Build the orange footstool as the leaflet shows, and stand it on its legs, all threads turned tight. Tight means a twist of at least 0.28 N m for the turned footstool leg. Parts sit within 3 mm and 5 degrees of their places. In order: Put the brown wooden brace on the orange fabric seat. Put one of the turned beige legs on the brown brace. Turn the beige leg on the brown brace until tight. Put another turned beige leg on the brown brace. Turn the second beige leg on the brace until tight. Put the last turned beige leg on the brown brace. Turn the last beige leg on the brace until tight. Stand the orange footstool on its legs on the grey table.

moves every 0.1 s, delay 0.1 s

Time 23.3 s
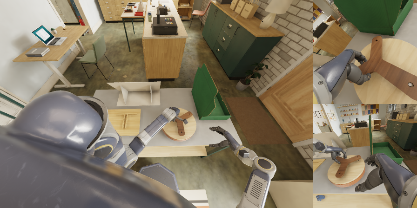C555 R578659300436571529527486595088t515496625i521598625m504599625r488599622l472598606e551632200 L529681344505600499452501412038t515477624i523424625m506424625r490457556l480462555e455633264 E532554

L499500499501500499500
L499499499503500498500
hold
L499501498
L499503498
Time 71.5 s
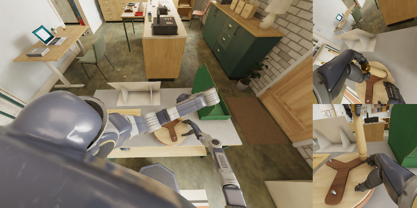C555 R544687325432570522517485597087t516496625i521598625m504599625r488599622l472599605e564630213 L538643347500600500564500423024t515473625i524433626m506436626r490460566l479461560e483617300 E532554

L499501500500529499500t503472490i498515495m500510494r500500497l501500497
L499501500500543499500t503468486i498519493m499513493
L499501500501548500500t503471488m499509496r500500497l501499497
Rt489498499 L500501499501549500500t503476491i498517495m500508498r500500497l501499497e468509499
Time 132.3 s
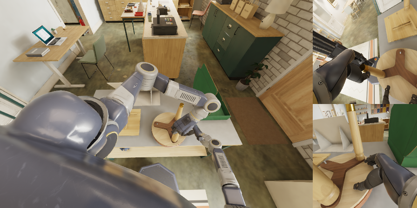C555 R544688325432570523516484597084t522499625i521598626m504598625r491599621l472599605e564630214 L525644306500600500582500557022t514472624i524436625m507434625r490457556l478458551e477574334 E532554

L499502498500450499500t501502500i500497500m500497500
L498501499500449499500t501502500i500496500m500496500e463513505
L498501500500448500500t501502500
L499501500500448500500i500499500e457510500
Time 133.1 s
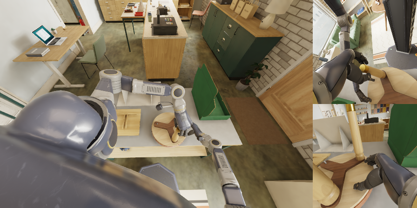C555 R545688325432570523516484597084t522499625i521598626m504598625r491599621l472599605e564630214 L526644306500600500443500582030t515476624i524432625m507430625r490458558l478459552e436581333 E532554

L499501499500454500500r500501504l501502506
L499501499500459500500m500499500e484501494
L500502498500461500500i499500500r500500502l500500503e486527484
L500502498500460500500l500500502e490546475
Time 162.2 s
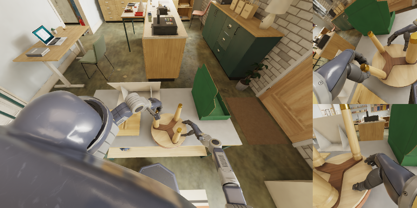C555 R545689325432570521517486598086t525497625i521598626m504598625r487600622l472599605e565630214 L493641332500600499434500424019t515471624i524436625m506437625r490457556l480462554e410618274 E532554

L498504498e504499516
Le506501515
hold
hold
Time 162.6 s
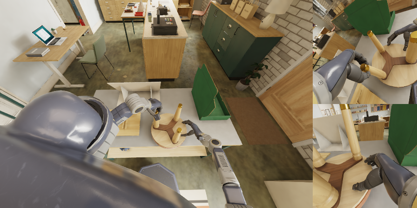C555 R545689325432570521516486598086t525497625i521598626m504598625r487600622l472599605e565630214 L493642332500600499434500424019t515471624i524436625m506437625r490457556l480462554e408617275 E532554

L498502497501492500500e510505515
L498503496501485500500e512506516
L498503496500482501500e518510514
L498502497500482500500e521511514
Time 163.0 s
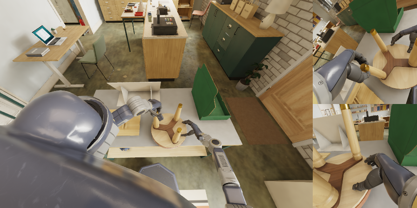C555 R545689325432570521517486598086t525497625i521598626m504598625r487600622l472599605e565630214 L493642332500600500450500414019t515471624i524436625m506437625r490457556l480462554e409617276 E532554

L498502497501482500500e520510515
L497503496501482501500
L498502496500482500500
L498503496500482500500
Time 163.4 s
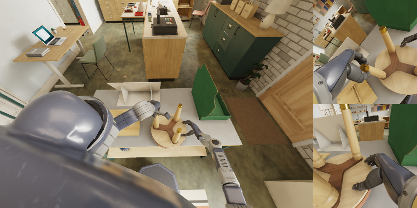C555 R545689325432570521517486598086t525497625i521598626m504598625r487600622l472599605e565630214 L493642331501600500476500403019t515471624i524436625m506437625r490457556l480462554e415621278 E532554

L498503496500482501500
L498503496500485501500
L498502497500498500500
L497502498500514500500
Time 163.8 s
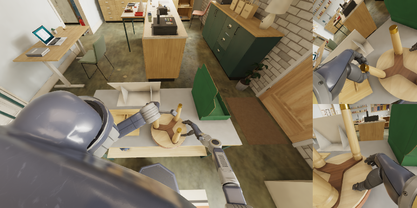C555 R545689325432570521516486598086t525497625i521598626m504598625r487600622l472599605e564630214 L493643331500600500493500400019t514470624i524436625m506436625r490457556l480462554e421624277 E532554

L497502498501531500500
L498503498500544500500
L499503498500550499500
L499503497500551499500e468458531
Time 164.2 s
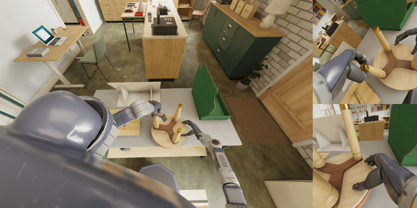C555 R545689325432570521516486598086t525497625i521598626m504598625r487600622l472599605e565630214 L493643331499600500438500421019t515471624i523436625m506437625r490457556l480462554e403610281 E532554

L499502497499550499500
L499502498499549499500e490456548
L499502498500547499500
L499502498500546499500
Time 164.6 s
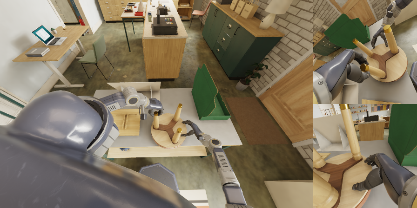C555 R545689325432570521516486598086t525497625i521598626m504598625r487599622l472599605e565630214 L493643331500600500401500484019t515471624i523436625m506437625r490457556l480462554e394591295 E532554

L499502498500548500500
L499501498500550500500
L499501498500550499500
L499501498500551499500
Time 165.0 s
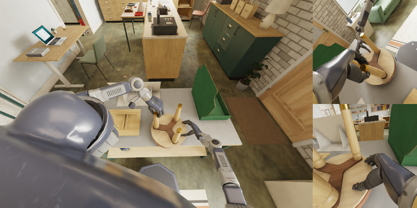C555 R545689325432570521516486598086t525497625i521598626m504598625r487599622l472599605e565630214 L493643331500600500416500555019t515471624i523436625m506437625r490457556l480462554e402587310 E532554

L499501498500551500500e550489549
L499501498500550501500
L499501498500550501500
L499501498500550500500e556487534
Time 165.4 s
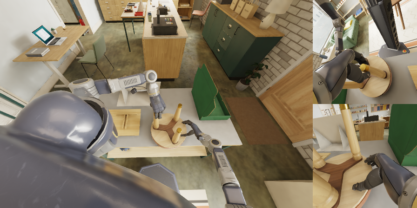C555 R545689325432570521516486598086t525497625i521598626m504598625r487599622l472599605e565630214 L493643331500600500479500598019t515471624i523436625m506437625r490457556l480462554e419583326 E532554

L499501498500550500500
L499501498501550500500e554479525
L499501498501550501500e554472522
L499501499500549501500e551469517
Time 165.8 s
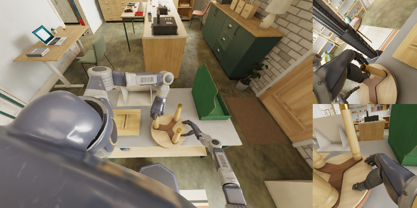C555 R545689325432570521516486598086t525497625i521598626m504598625r487599622l472599605e564630214 L493643330500600500561500579019t515471624i523436625m506437625r490457556l480462554e436573335 E532554

L499501499500534500500e538479510
L499501499500514500500
L498501499
hold
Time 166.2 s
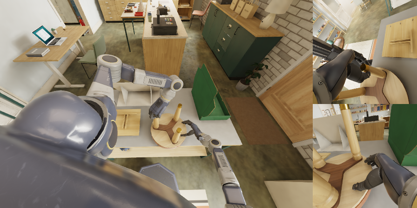C555 R545689325432570521516486598086t525497625i521598626m504598625r487599622l472599605e564630214 L493643331500600500577500564019t516471624i523436625m506437625r490457556l480462554e443567338 E532554

Lt502477492i498512496m500511495l499500500
L499501499501498500500t501489497i499506498m500505498
L498501499501496500500t500501500i500499500m500499500l501500500
L498501499500481500500t500502500i500498500m500498500l501500500
L499501499500462499500t500502500i500497500m500497500e490511497
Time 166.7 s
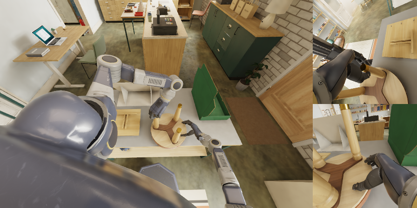C555 R545689325432570521516486598086t525497625i521598626m504598625r487599622l472599605e564630214 L493643331500600500572500569022t515473624i523435625m506436625r490457556l479462554e440568337 E532554

L499502499500451499500t501503500i500496500m500496500
L498501499500449500500t500504500i500495500m500495500r500501502l500500501e475514491
L498501499500449500500t500503500i500497500r500502506l500499503e472512488
L499501498500449499500r500501505l500500503e470511485
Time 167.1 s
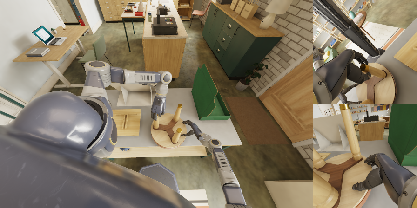C555 R545689325432570521517486598086t525497625i521598626m504598625r487599622l472599605e565630214 L493643330500600500507500600031t515476624i523430625m506431626r490458557l479462555e424572331 E532554

L500500499500449499500r500501503
L499500499500449500500r500500502l500499503e470509479
L499501499500449500500
L499501499500449500500r500500502e474501478
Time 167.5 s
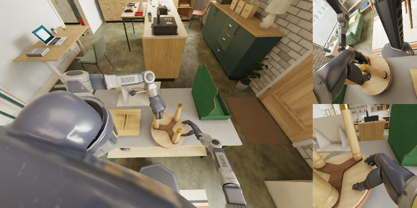C555 R545689325432570521516486598086t525497625i521598626m504598625r487599622l472599605e565630214 L493643331500600500434500575033t515477624i523430625m506430626r490459562l479462558e405575318 E532554

L499501498500452499500r500500502
L499501498501457500500e487488490
L499501499500460500500r500500502e495476501
L499501499500464500500e502482506
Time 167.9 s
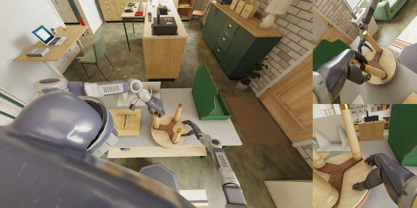C555 R545689325432570521516486598086t525497625i521598626m504598625r487599622l472599605e565630214 L493643331500600500401500513033t515477624i523430625m506430626r490459564l479461560e395567309 E532554

L500501497500468500500e502509500
L500500496500469500500r500501501e501536491
L499501498500466500500e504553485
L499502499501462500500
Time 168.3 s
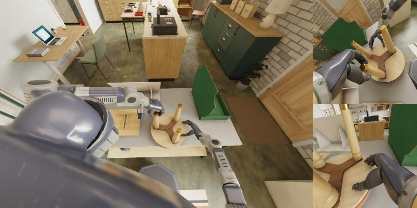C555 R545689325432570521516486598086t525497625i521598626m504598625r487599622l472599605e565630214 L493643330500600499407500463033t515477624i523430625m506430626r490460566l479461560e391579300 E532554

L499502499501459501500
L499502499500454501500
L499502499500449501500e551563503
L498502499500448501500
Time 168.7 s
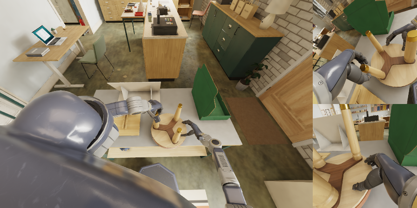C555 R545689325432570521516486598086t525497625i521598626m504598625r487599622l472599605e565630214 L494642331501600500450500413033t515477624i523430625m506430626r490460566l479461560e403606292 E532554

L498503498500457502500
L497504496500477502500
L497504496
hold
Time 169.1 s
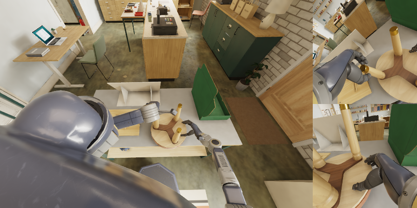C555 R544689325432570521516486598086t525497625i521598626m504598625r487599622l472599605e564630214 L493642331501600500499500400033t515477624i523430625m506430626r490460566l479461560e415617291 E532554

hold
hold
Lt500497500i500501500m500503500
R497506494 L499502498500501501500t500495500i500504500m500506500
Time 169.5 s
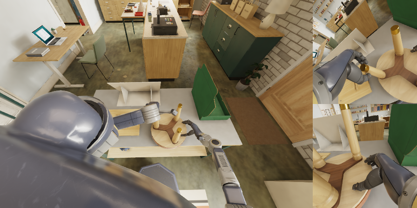C555 R545689325432570521516486598086t525497625i521598626m504598625r487599622l472599605e565630214 L493643331501600500498500400032t515477624i523430625m506430626r490460566l479461560e416617292 E532554

L498502498500502500500t500495500
R496507493 L498503499500503500500t500496500i500504500m500506500
L498503499500506500500t500496500i500504500m500501499
L499502499500512500500t500501500i500504500
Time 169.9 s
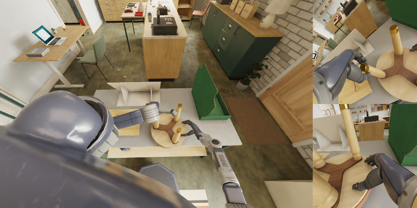C555 R545689325432570521516486598086t526497625i521598626m505598625r487599622l472599605e565630215 L493643331500600500494500400023t515473625i524434625m506435626r490460566l479461560e414616292 E532554

L499502499501527500500t500493498i500502499m500505498
L499502499501542500500t501481494i499507498m499512496r500500498l500499498
L498502498500550500500t502469488i498511496m499516494r500500497l501500497
L498502498500550499500t502467486i498514495m499518492l501500497
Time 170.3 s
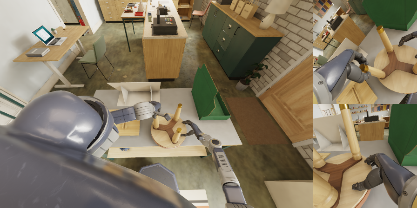C555 R545689325432570521516486598086t526497625i521598626m505598625r487599622l472599605e565630215 L493643331499600500448499414020t517471624i524437625m506436625r490460565l479461558e398599294 E532554

L498501499500543499500r500500497l501500497
L499501499500537499500t500470488r500500497
L499501499499534499500t499472489i498513496m500517493l500500498
L499501500500532499500t499473489i498511496m501516493r500500497l500500498
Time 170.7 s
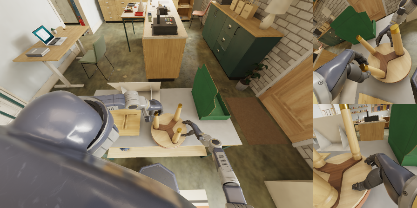C555 R545689325432570521516486598086t526497625i521598626m505598625r487599622l472599605e565630215 L493643330500600500407500463018t518470624i524437625m505436625r491460561l479461555e392572304 E532554

L500501501500530500500t498476491i498510497m501515494l500500498
R496506493 L500501500500529500500t498477492i499509497m500514495r499499497l500499498e518508521
L500501500500535500500t497478492m499513495
L500501499500543500500t497479492i499508497l500499499
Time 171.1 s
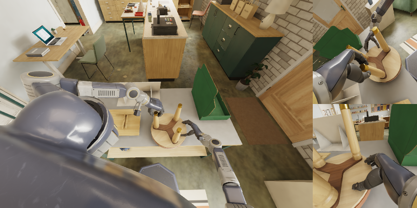C555 R545689325432570521516486598086t526497625i521598626m505598625r487599622l472599605e565630215 L493643331500600500400500508019t518470624i524437625m506436625r490460558l479460553e396569311 E532554

L500501499500548500500t496481494i498507498m500512496r500499499l500499499
L500501499499550500500e545512539
L501501499499551500500t496479493i498508498m500513495r500499499l500499499
L501501499500551500500r500499499e556500540
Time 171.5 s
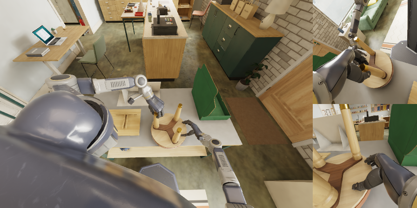C555 R545689325432570521516486598086t526497625i521598626m505598625r487599622l472599605e565630215 L493643331500600500431500573019t517470624i523436625m505436626r490459557l478459551e409574322 E532554

L501501498500551500500
L501501498500551501500t496480493m501512495r500498499e560496531
L501501498500551501500
L501501497501552501500t495481494i499507498m500511496e558494521
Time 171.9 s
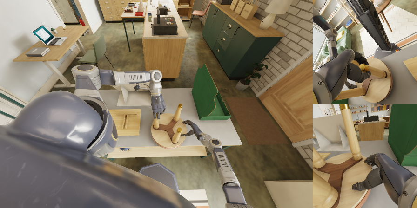C555 R545689325432570521516486598086t526497625i521598626m505598625r487599622l472599605e565630215 L493643331501600500502500600019t517470624i523436625m506436626r490457556l478458551e428571333 E532554

L500500497501552501500
L500500497500551501500e551492512
L501501497500539501500
R496506493 L501500497500519501500t495482494i499506498
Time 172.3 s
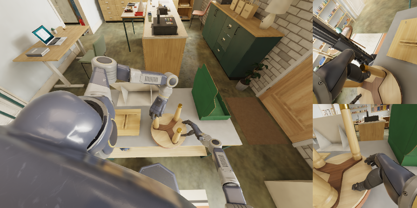C555 R545689325432570521516486598086t526496625i521598626m505598625r487599622l472599605e565630214 L493643331501600500570500571019t517471624i523437625m506436626r490457556l478458551e442566338 E532554

hold
Lt494483494m500511496
Lt495484494
L499500498500500500500
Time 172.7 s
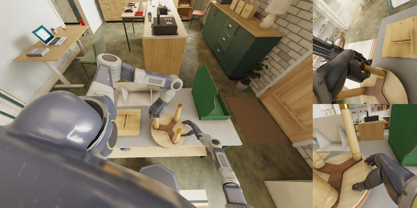C555 R545689325432570521516486598086t526496625i521598626m505597625r487599622l472599605e565630214 L493643331501600499576500565020t515471624i523436625m506435626r490457556l478458551e443566338 E532554

hold
hold
hold
L499500498500500500500
hold
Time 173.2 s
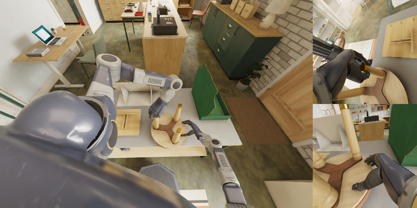C555 R545689325432570521516486598086t526496625i521598626m505597625r487599622l472599605e565630214 L493643331501600499576500565020t514471624i523437625m506435626r490457556l478458551e443566338 E532554

hold
hold
L500500498501499500500t499488497i500504499m500508497
L501501497501494501500t500497499i500501500m500502499
L501501497501476501500t500501500i500499500m500499500
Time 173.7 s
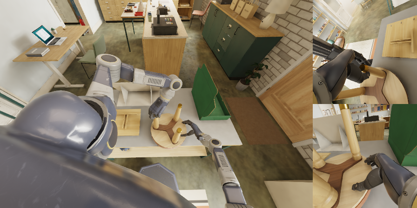C555 R545689325432570521516486598086t526496625i521598626m505597625r487599622l472599605e565630214 L493643331501600499575500566020t514471624i524437625m506435626r490457556l478458551e442566338 E532554

L500501498501458500500t500502500i499498500m500498500e486512496
L499501499500450500500t500503500i499497500m500496500
L499501500500448500500t500504500i500497500m500495500e473512490
L499501500500449499500i500497500m500497500
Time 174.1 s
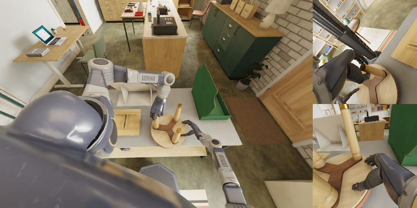C555 R545689325432570521516486598086t526497625i521598626m505598625r487599622l472599605e565629215 L493643330500600500521500598027t514474624i523433625m506432626r490457556l478458551e428571333 E532554

L499501499500449499500m500497500r500502504l500501503e469510484
L499501499500449500500t501500500m500499499
L498501499500449500500t501500500i500499500r500502507l501502506e470507479
L499501499500449500500r500500504l500501503
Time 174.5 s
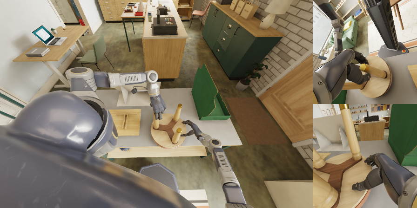C555 R545689325432570521516486598086t526496625i521598626m505598625r487599622l472599605e565630215 L493643331500600500445500583032t514477624i523431625m506429625r490459559l478459554e408574322 E532554

L499500499500450500500r500500504l500500503e476500479
L499501499500454499500l500500502
L499501499501457500500r500500502e490488492
L499501499501461501500
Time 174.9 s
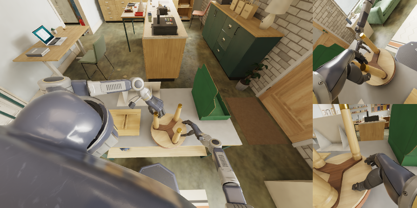C555 R545689325432570521516486598086t526497625i521598626m505598625r487599622l472599605e565630215 L493643331500600500403500524032t514477624i523430625m506429625r490459564l478460558e396570310 E532554

L499501498500466500500r500501501l501500501e501492503
L500501497500469499500r500501501e500521494
L500501497500468500500e501543488
L499501498500464500500r500500501l500501501
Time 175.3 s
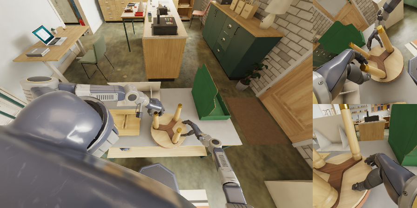C555 R545689325432570521516486598086t526497625i521598626m505598625r487599622l472599605e565630215 L493643330500600500404500472032t514477624i523430625m506429625r490460565l479460559e391575302 E532554

L499502500500461500500
L499502500500457501500
L499502499500452501500
L498502499501449501500
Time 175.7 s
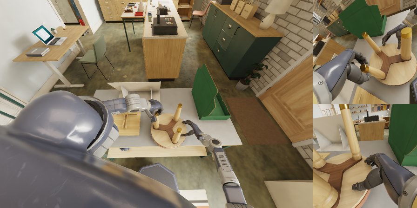C555 R545689325432570521516486598086t526497625i521598626m505598625r487599622l472599605e566630215 L494643331501600499439500421032t514477624i523430625m506429625r490460566l479461560e399602292 E532554

L498503499500449502500
L498504497500462502500
L498504496500483502500t501500500
L497503497
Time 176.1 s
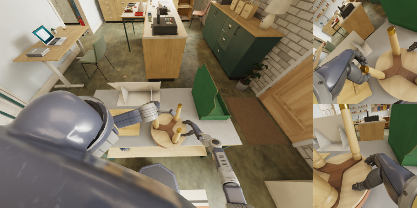C555 R545689325431570521516486598086t526497625i521598626m505598625r487599622l472599605e565630215 L493642331501600500498500400032t514477624i523430625m506429625r490460566l479461560e416618291 E532554

hold
hold
hold
hold
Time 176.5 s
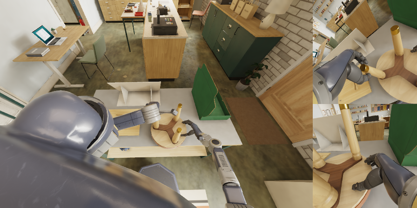C555 R545689325432570521516486598086t526497625i521598626m505598625r487599622l472599605e565630215 L493643331500600500499500400032t515477624i523430625m506429625r490460566l479461560e417618291 E532554

L499503498
hold
hold
L498502499
L498502499500501500500t500496500i500504500m500505500
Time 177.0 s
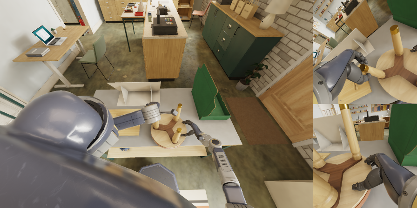C555 R545689325432570521516486598086t526497625i521598626m505598625r487599622l472599605e565630215 L493643331500600500498500400032t515477624i523430625m506429625r490460566l479461560e417618291 E532554

hold
L498502499500502500500t500496500i500504500m500505500
L498502499500503500500t500496500i500504500m500505500
L498501499501505500500t500501500i500504500
